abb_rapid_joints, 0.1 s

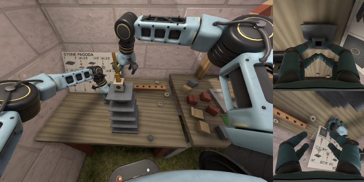R joints 120 23 -106 85 108 -78 -48, 542 -55 961, 24 8 -97, -29 96 1, 56, tips 19 -36 131, 19 36 131, -19 36 131, -19 -36 131. L joints 96 11 -121 55 -51 65 13, 571 55 741, -9 -25 -97, 95 -33 0, 26, tips 18 21 130, 19 -21 131, -19 -5 125, -19 6 125. Torso joints 553. Base. Camera 131 -19 1252, 66 -16 -73, -23 -97 0
T_ROB_R: MoveAbsJ [119.8,22.8,-105.7,84.9,107.6,-78.0,-47.6], vmax, fine, tool0;
T_ROB_R: g_MoveTo 55.6;
T_ROB_R: Set_thumb [18.8,-36.1,130.7];
T_ROB_R: Set_index [18.6,35.8,130.8];
T_ROB_R: Set_middle [-18.6,35.5,130.8];
T_ROB_R: Set_ring [-18.6,-35.9,131.2];
T_ROB_L: MoveAbsJ [95.6,11.1,-121.4,54.7,-51.1,65.2,12.6], vmax, fine, tool0;
T_ROB_L: g_MoveTo 25.7;
T_ROB_L: Set_thumb [18.2,20.8,130.4];
T_ROB_L: Set_index [18.6,-21.1,131.1];
T_ROB_L: Set_middle [-18.6,-5.5,125.3];
T_ROB_L: Set_ring [-18.6,5.6,125.3];
Set_torso [552.5];
Set_base [0.0,0.0,0.0];

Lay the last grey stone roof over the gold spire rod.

T_ROB_R: MoveAbsJ [112.1,23.1,-108.4,83.2,103.0,-71.1,-54.9], vmax, fine, tool0;
T_ROB_R: g_MoveTo 56.1;
T_ROB_R: Set_thumb [18.8,-36.3,130.8];
T_ROB_R: Set_index [18.6,36.5,130.7];
T_ROB_R: Set_middle [-18.6,35.9,130.8];
T_ROB_R: Set_ring [-18.6,-35.8,130.8];
T_ROB_L: MoveAbsJ [95.5,11.2,-121.3,54.8,-51.1,65.0,12.5], vmax, fine, tool0;
T_ROB_L: g_MoveTo 10.7;
T_ROB_L: Set_thumb [18.2,0.2,122.6];
T_ROB_L: Set_index [18.6,8.7,117.2];
T_ROB_L: Set_middle [-18.6,6.2,118.6];
T_ROB_L: Set_ring [-18.6,-6.1,118.6];
